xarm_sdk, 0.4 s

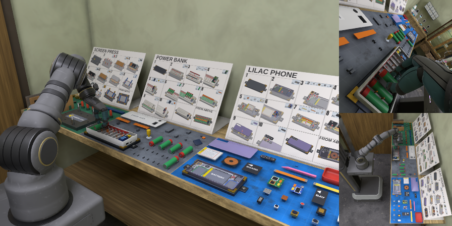R 455 242 50, -3 -1 -100, 1 -100 1, 14, tips 13 25 104, 17 52 105, 3 52 105. Base. Camera -184 -594 494, 74 57 -37, 60 -80 -2
arm.set_servo_cartesian([454.6, 241.8, 49.9, 179.6, 1.6, 0.3])
arm.set_gripper_position(149)
arm.move_thumb(12.8, 25.4, 104.0)
arm.move_index(17.4, 52.1, 105.0)
arm.move_middle(3.2, 52.1, 105.0)
base.move(0.0, 0.0, 0.0)

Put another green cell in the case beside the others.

arm.set_servo_cartesian([454.5, 242.8, 43.5, 179.9, 1.3, -0.5])
arm.set_gripper_position(2)
arm.move_thumb(13.1, 30.8, 102.6)
arm.move_index(17.2, 48.4, 103.9)
arm.move_middle(3.5, 49.0, 103.7)
